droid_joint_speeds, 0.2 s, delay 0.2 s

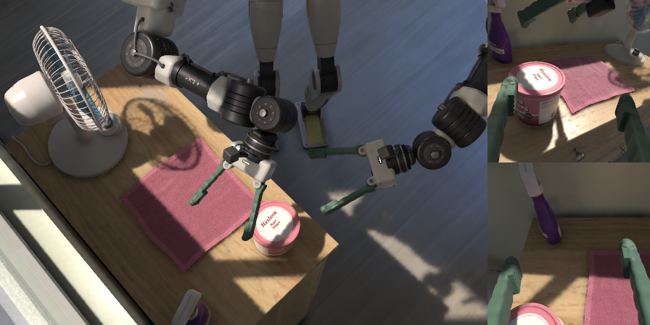R joints 82 20 -57 89 2 -102 78, 769 -255 199, 62 -51 -60, -63 -78 0, 124. L joints 93 25 -79 70 -27 31 -127, 689 -33 167, 10 -96 -28, -100 -10 0, 124. Torso joints 451. Camera 1212 -197 1379, -43 0 -90, 7 100 -3

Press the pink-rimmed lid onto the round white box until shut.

[0.00, 0.00, 0.00, 0.00, 0.00, 0.00, 0.00, 0.00, 0.00, 0.00, 0.00, 0.00, 0.00, 0.00, 0.00, 0.00, 0.000]
